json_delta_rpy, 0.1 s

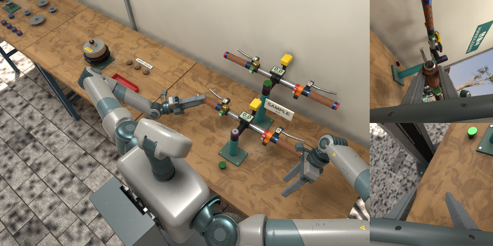R 412 -251 171, -47 18 -86, 83 43 -36, 71. L 509 298 169, 76 -62 19, -26 -3 97, 32. Base. Camera -109 -372 1279, 34 47 -82, 73 -68 -9

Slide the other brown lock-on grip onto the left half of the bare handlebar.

{"right": {"position": {"x": 0.1, "y": -0.4, "z": -0.1}}, "left": {"position": {"x": -0.3, "y": 1.1, "z": -0.3}, "grip": 0.00}}
